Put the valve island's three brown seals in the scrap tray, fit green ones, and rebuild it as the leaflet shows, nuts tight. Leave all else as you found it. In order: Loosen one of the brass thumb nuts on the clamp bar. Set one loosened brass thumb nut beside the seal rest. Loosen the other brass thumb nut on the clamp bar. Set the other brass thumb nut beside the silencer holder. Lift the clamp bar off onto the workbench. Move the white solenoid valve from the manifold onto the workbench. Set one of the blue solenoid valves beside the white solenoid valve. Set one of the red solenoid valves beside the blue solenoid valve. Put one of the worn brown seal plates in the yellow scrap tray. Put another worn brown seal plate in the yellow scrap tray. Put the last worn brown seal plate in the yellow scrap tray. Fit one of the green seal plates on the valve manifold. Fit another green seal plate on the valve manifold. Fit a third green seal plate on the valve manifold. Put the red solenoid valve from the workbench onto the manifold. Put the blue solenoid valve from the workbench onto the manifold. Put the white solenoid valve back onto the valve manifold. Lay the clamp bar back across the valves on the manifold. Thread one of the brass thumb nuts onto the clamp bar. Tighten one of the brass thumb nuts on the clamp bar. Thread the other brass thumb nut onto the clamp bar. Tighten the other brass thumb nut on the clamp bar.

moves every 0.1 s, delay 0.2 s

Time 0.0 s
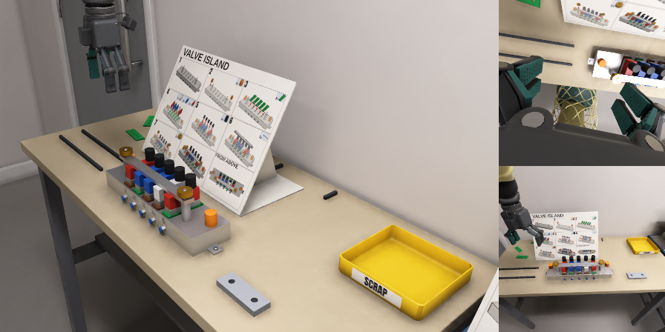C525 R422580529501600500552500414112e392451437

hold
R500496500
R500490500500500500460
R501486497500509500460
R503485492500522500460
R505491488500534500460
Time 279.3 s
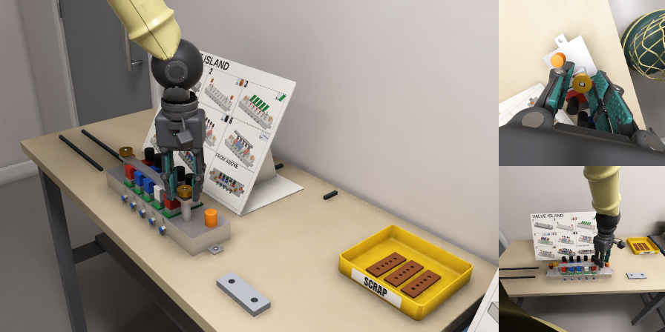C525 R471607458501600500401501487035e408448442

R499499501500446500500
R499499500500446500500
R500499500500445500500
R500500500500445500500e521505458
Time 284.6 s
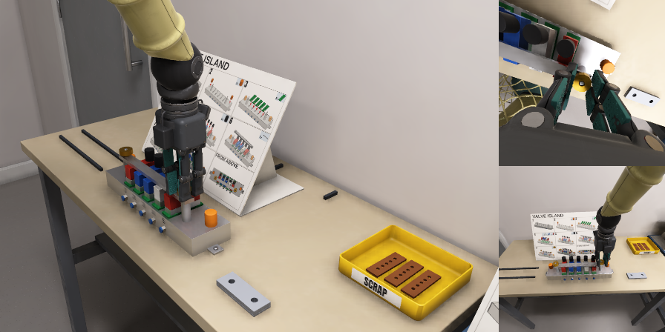C525 R471607458501600501553500415026e427452403

R499502500499555500500e480492542
R499502501499555500500
R500502500499555500500
R500502500499555500500
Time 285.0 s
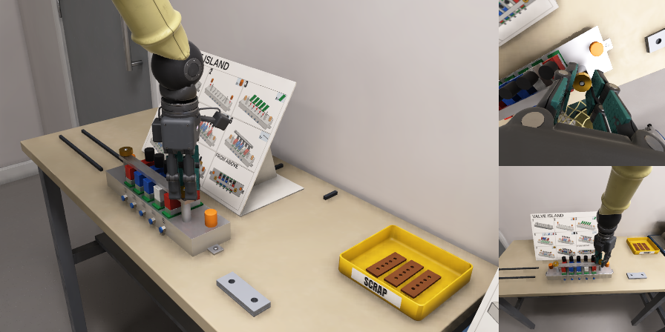C525 R471607458501600501474501404026e419448419

R500502500499555500500
R500502500499555501500e481503542
R500502499498555501500e482505541
R500502499498555500500
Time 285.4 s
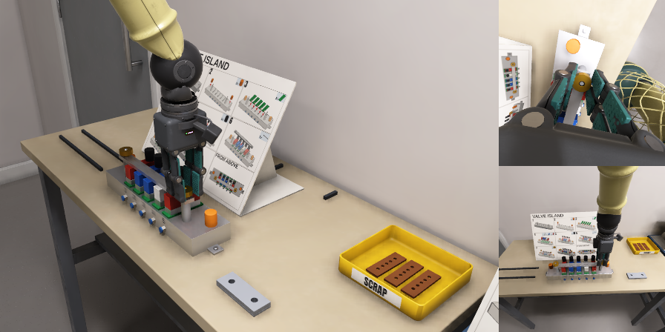C525 R471607458501600501411501455026e410448436

R500502499499555500500
R500502499499555500500
R500503499499555500500
R500503499498555501500e480518548
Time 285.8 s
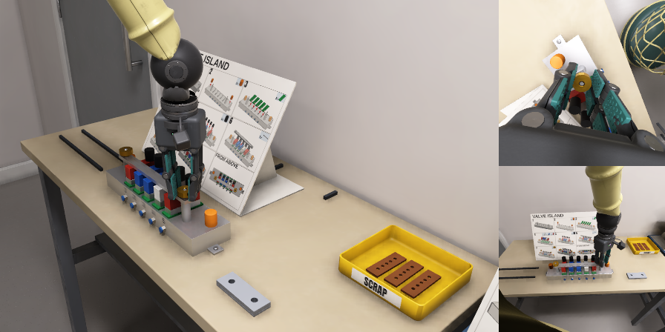C525 R471607458501600501407500536026e402451454

R500503499498555501500
R500503498499553500515
R500503499499536500509
R500503499499514500500
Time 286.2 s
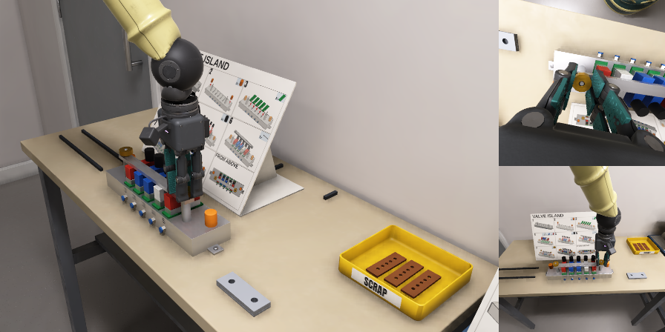C525 R471607458501600501464500593026e394458473

R500501499499503500500
R499499500
hold
hold
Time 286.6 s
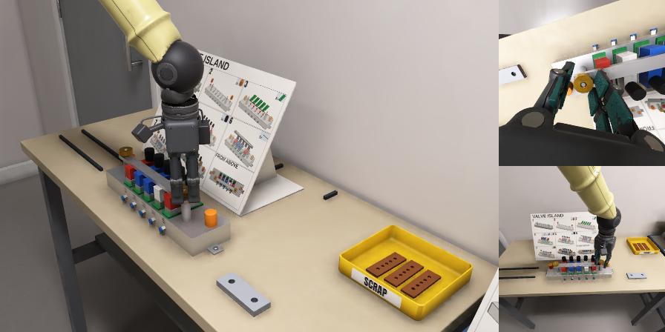C525 R471608458501600500486500599035e392461477

hold
hold
hold
hold
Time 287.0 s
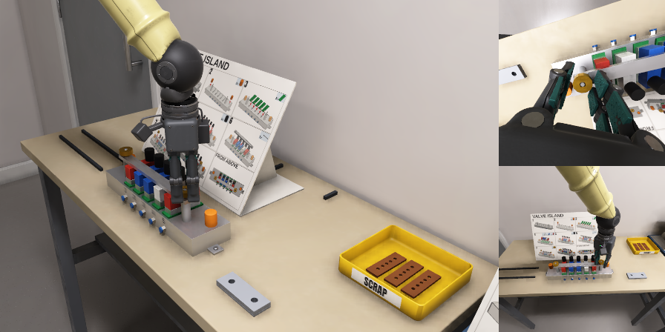C525 R471608458501600500485501599035e392461477

R500500500500477500500
R500500499500453500500
R500499499501445500500
R500499500501445500500e522481454
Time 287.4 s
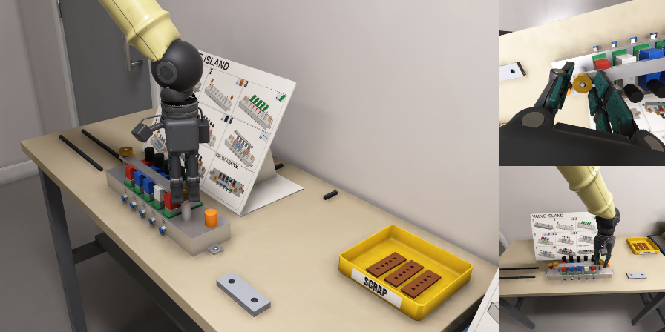C525 R471608458501600499462501593035e395457470

R499500502500445500500
R499500502500445500500
R500499500500445500500e521490456
R500499499500445500500
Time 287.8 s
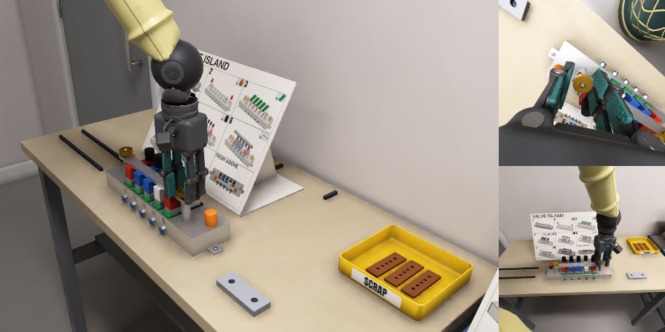C525 R471608458501600500406501534035e404450451

R500499500501446500500
R499500501500446500500
R500499501500445500500
R500500500500445500500e521501460
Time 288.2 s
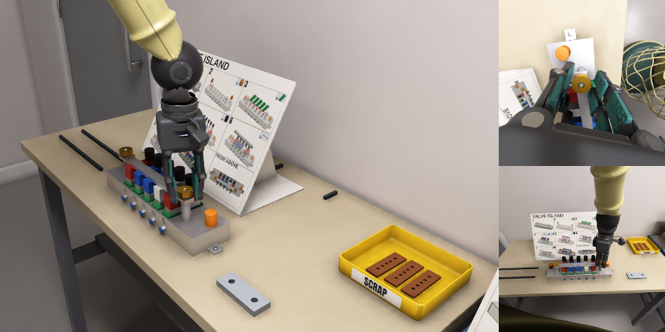C525 R471608458501600500412501453035e412448434

R500500500500446500500
R499500500500446500500
R499499501500446500500
R499499500500446500500e522510457
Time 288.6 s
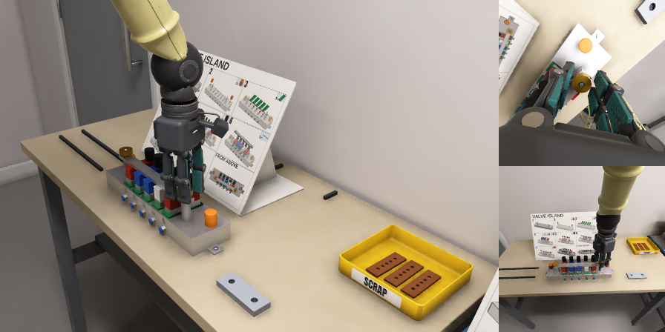C525 R471608458501600500475500403035e421449417

R500499499500445500500
R500500500500445500500
R500500501500446500500
R499500501500445500500e525522455
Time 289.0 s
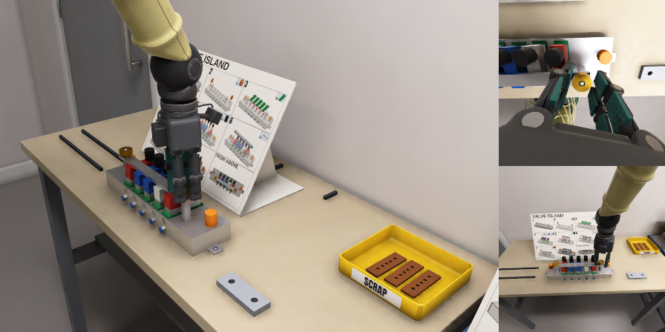C525 R471608458501600500555499416035e430454399

R500499500500445500500
R500499500500446500500
R500500501500446500500e523528461
R499500501500445500500
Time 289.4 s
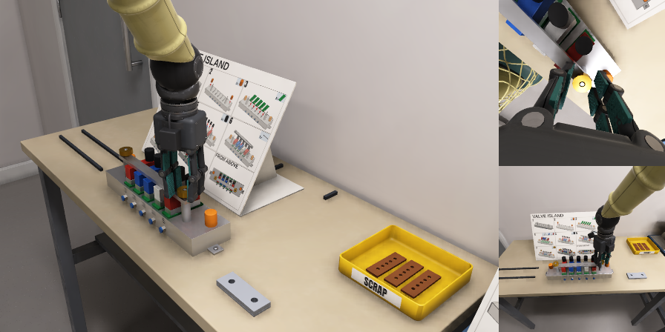C525 R471608458501600500599499485035e440464380

R500500500500445500500e520531466
R500500499500446500500
R499500500500445500500e517531472
R499499501500444500500
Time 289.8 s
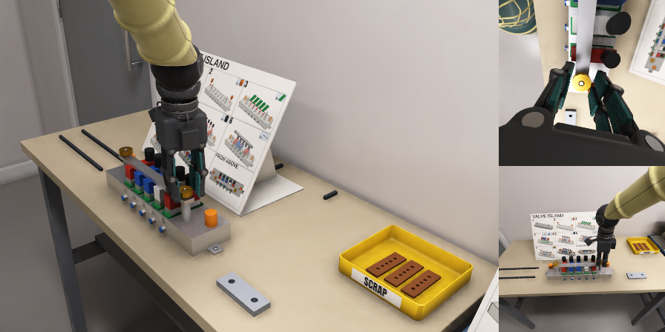C525 R472608458501600500578500562035e449477365

R500499501500445500500e514529478
R500500500500445499500
R499500500500446499500e511527482
R499500500500447500500
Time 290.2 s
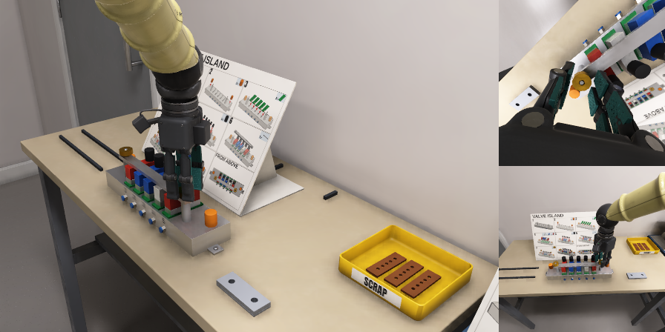C525 R472607458501600500507500600035e454490355

R500500501500447500500e510524487
R500500501500449500500
R499500500500465500500
R499499500500486500500e502507497
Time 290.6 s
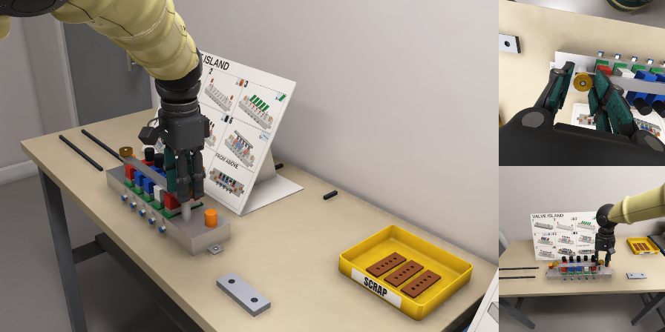C525 R472608458501600500433501574035e458500349

hold
R499500501500500500465
hold
R500500500
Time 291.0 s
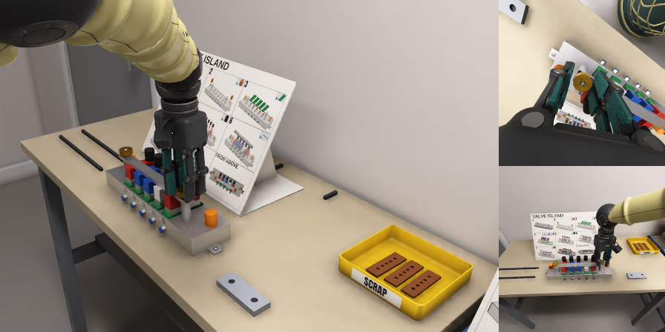C525 R471607458501600500418501558034e459501349

hold
hold
hold
R500500500500522500500
R500500500500545500500e493481509
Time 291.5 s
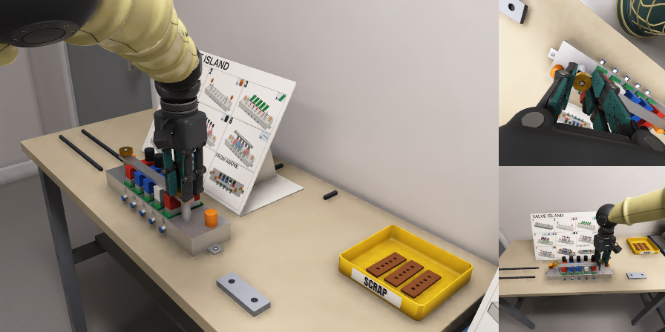C525 R471608458501600500418500558026e459502349

R500500500499553500500e493480511
R500500500499553500500
R500500500500553500500
R500500500500554500500e489474518
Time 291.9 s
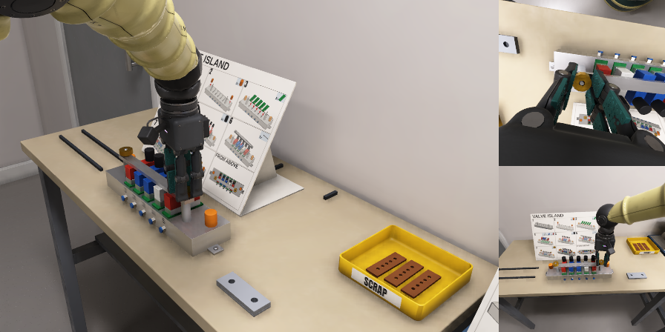C525 R471608458500600500468500595026e456493353

R500500501499555500500
R500500501499556500500e487471524
R500500501499555500500
R500501501499555500500
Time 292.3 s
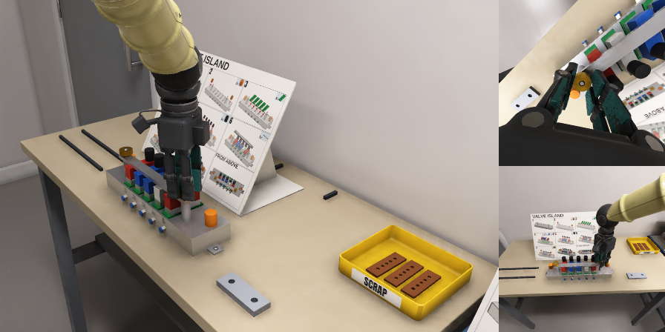C525 R471608458501600500547500588026e451481361

R500501501499555500500e482469532
R500501501499555500500
R500501501500556500500
R500501501499555500500e479472540
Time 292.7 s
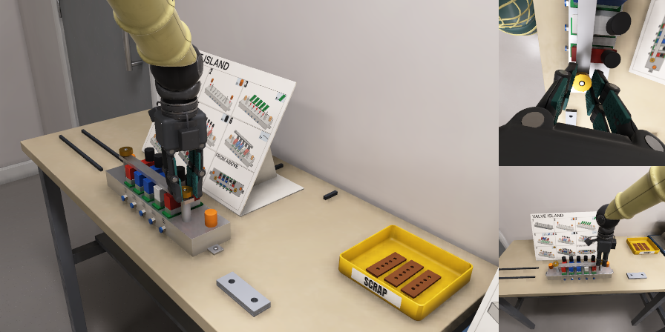C525 R471608458501600500597499525026e443468374

R500501501499555500500
R500501501499556500500
R499501501499556500500e477479545
R499501500499555500500
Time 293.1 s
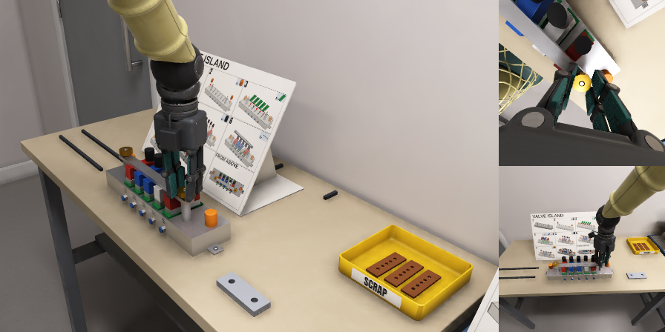C525 R471607458500600500583500445026e433457392

R499501500500555500500
R499501501499555500500
R499502500499555500500
R500502500499555500500e480494542
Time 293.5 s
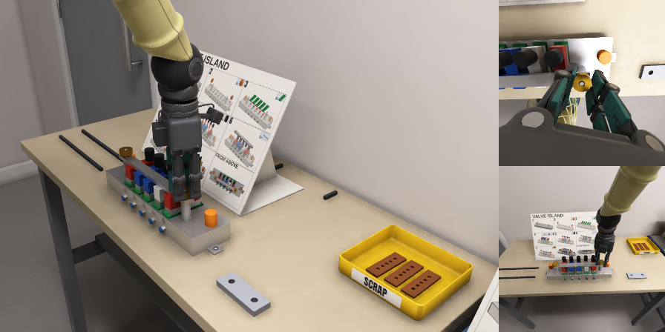C525 R471607458500600501515501401026e424450410

R500502500499555500500
R500502500499556500500
R500502500499555500500
R500502500499555500500e482502540
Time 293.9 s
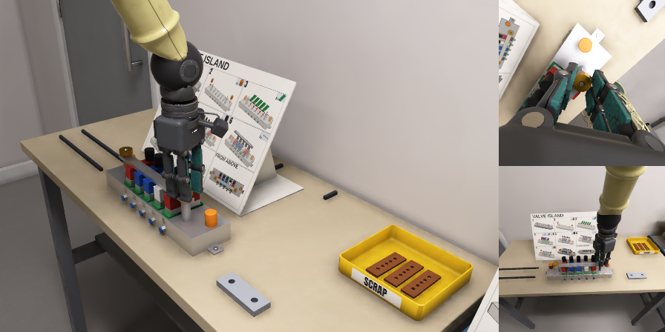C525 R471607458501600501437501422026e415448427

R500502499499556500500
R500502499499558500500
R500501499499557500500
R500501499499556500500e481510542
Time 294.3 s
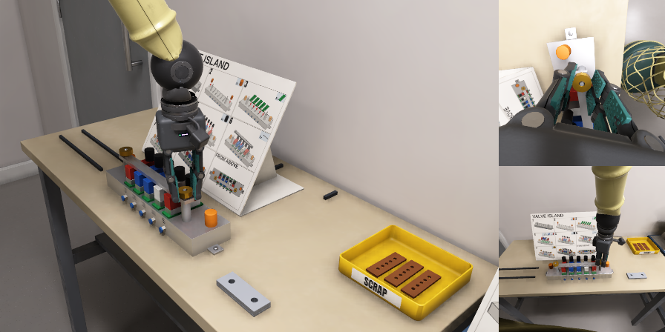C525 R471607458501600500400501493027e407449444

R500501499500557500500
R500501499500558500500
R500501499499557500500
R500501499498555500500
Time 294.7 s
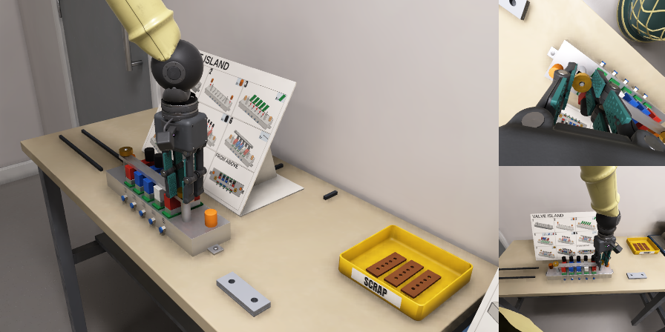C525 R471608458501600501428500570026e399454461

R500501499499538500500
R500501499499516500500
hold
R500501499
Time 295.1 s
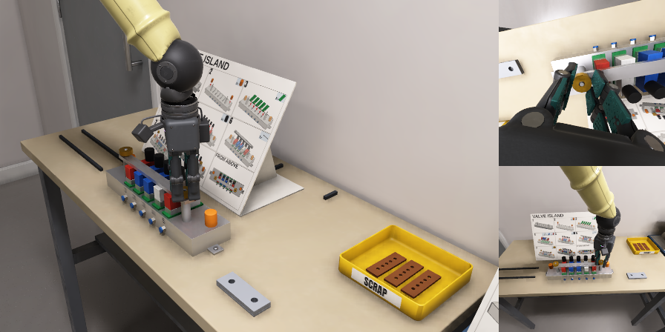C525 R471607458501600500484500599026e393460475

R500501499499500500514
R500501499499500500509
hold
hold
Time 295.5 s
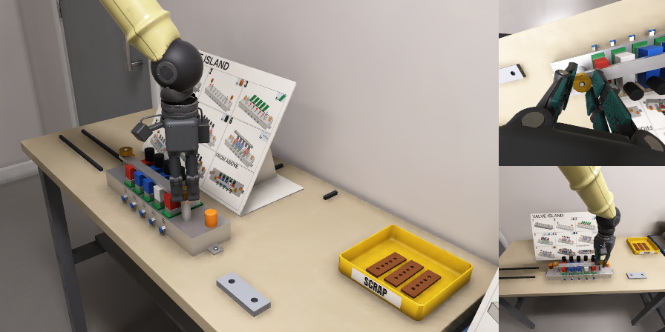C525 R471608458501600500485500599039e393460476

hold
hold
hold
hold
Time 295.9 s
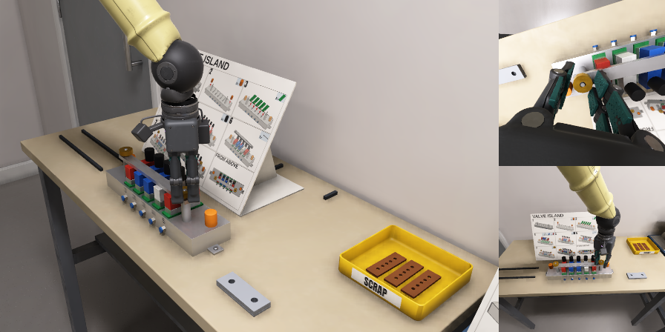C525 R471608458501600499485501599035e393461476

R499489500
R499476499500500500540
R497466490500500500540e479484486
R495462480500500500540e481478475
R493465470500500500540
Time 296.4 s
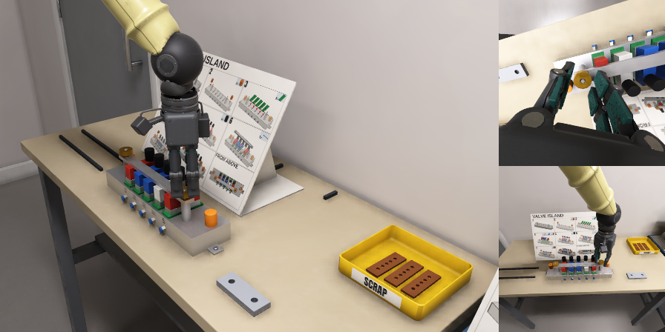C525 R471601458501600499485501599045e387457474

R491471466500500500522
R491477469
R493481473
R495487479
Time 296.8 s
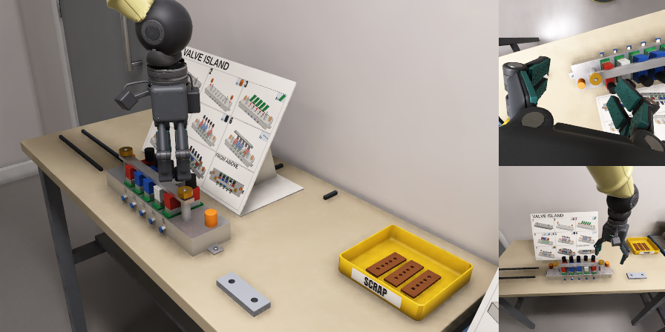C525 R468587445502600500485500599100e379449464

R497491486
R498495493
hold
hold
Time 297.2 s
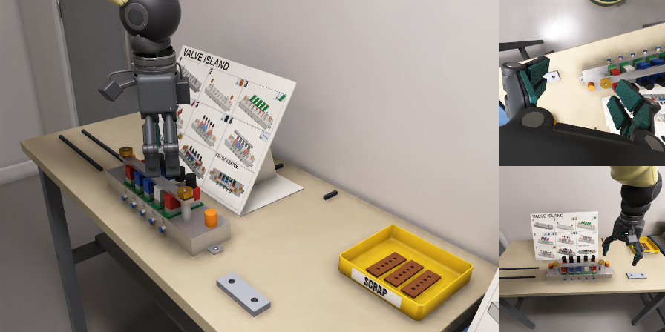C525 R466581437501600500485500599100e376446460

hold
hold
hold
hold
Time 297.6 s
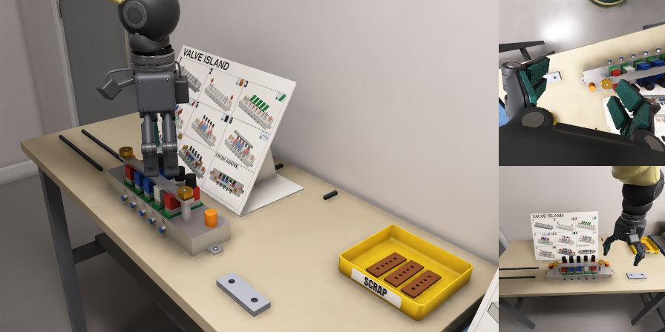C525 R466581437501600499485501599100e376447461

hold
hold
hold
hold
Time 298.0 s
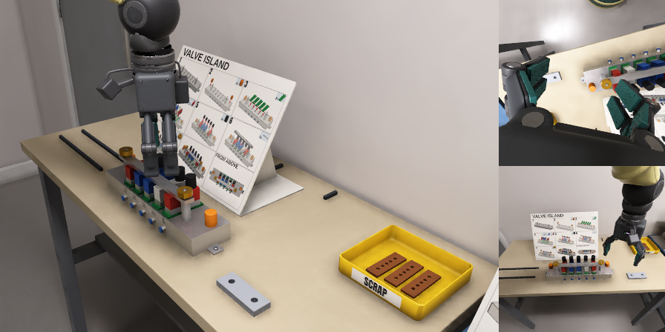C525 R466581437501600499485501599100e376447461

hold
hold
hold
hold
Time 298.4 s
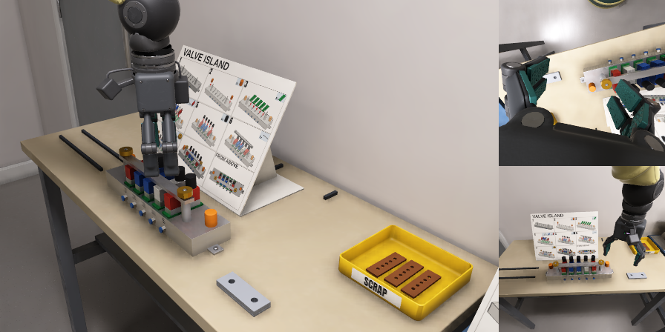C525 R466581437501600499485501599100e376447461

done
